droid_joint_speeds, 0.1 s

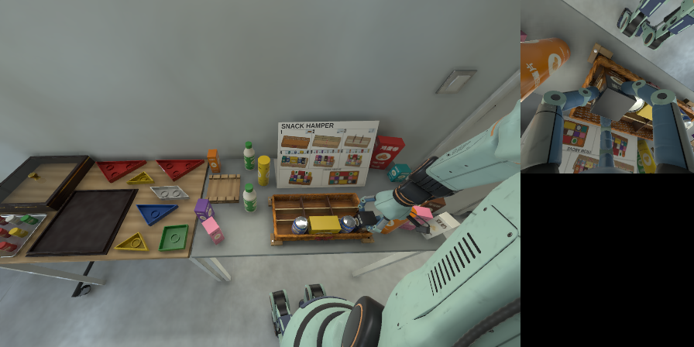R joints 43 10 131 20 36 -144, 249 -217 919, 4 9 -99, 10 99 10, 44, tips 0 -23 144, 29 15 146, -31 15 146. Torso joints 248. Base. Camera 49 200 1490, 62 -9 -78, -14 -99 0

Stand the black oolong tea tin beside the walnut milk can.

[-0.02, 0.19, 0.04, 0.12, -0.22, -0.12, 0.80, 0.000, 0.000, 0.000, 0.000, 0.000, 0.000, 0.000, 0.000, 0.000, 0.000, 0.000, 0.000, 0.00]
